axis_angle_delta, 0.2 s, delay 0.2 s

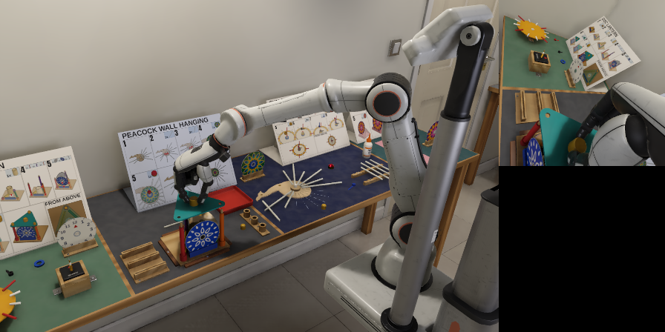R 550 419 192, 0 0 -100, 66 75 0, 10, tips 22 44 176, 22 86 178, 9 64 89, -15 61 80, -31 59 72. Base. Camera -470 898 923, 73 -49 -48, -55 -84 2

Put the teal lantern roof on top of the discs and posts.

position: -0.6 -0.3 -0.8; rotation: 0.57 -0.56 0.60 1.7; gripper: 0.0; thumb: 0.2 1.7 -0.5; index: 0.2 -1.7 -0.5; middle: 0.0 0.0 0.0; ring: 0.0 0.0 -0.1; little: 0.1 0.0 0.0
base: 0.0 0.0 0.0
